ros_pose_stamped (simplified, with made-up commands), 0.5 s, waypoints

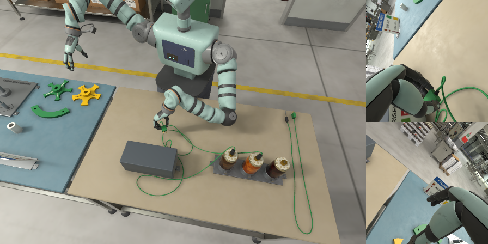R 420 -360 317, 0 0 -100, 100 0 0, 81, tips 13 -10 103, 18 89 104, 3 90 105. L 444 81 91, 7 25 -97, -62 77 16, 19, tips 13 -23 104, 18 -55 105, 3 -55 105. Base. Camera 866 378 916, -50 -22 -84, -43 90 1
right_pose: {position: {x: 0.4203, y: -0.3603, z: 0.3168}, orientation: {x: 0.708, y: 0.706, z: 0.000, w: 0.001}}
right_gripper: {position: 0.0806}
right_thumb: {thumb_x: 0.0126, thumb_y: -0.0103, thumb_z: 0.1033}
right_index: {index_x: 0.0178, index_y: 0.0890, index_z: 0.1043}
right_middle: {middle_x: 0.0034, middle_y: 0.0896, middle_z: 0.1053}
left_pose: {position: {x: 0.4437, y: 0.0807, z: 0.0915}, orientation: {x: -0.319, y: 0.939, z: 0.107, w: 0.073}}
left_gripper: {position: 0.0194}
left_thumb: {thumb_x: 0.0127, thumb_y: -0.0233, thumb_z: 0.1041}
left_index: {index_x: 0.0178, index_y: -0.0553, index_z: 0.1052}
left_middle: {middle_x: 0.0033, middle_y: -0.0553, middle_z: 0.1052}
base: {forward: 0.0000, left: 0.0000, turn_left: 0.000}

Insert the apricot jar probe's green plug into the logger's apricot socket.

right_pose: {position: {x: 0.4202, y: -0.3601, z: 0.3166}, orientation: {x: 0.707, y: 0.707, z: 0.000, w: -0.002}}
left_pose: {position: {x: 0.4896, y: -0.0086, z: 0.0636}, orientation: {x: -0.165, y: 0.978, z: 0.089, w: 0.088}}
left_gripper: {position: 0.0045}
left_thumb: {thumb_x: 0.0150, thumb_y: -0.0491, thumb_z: 0.0941}
left_index: {index_x: 0.0172, index_y: -0.0386, index_z: 0.0992}
left_middle: {middle_x: 0.0037, middle_y: -0.0454, middle_z: 0.1012}
base: {forward: 0.0001, left: -0.0002, turn_left: 0.000}
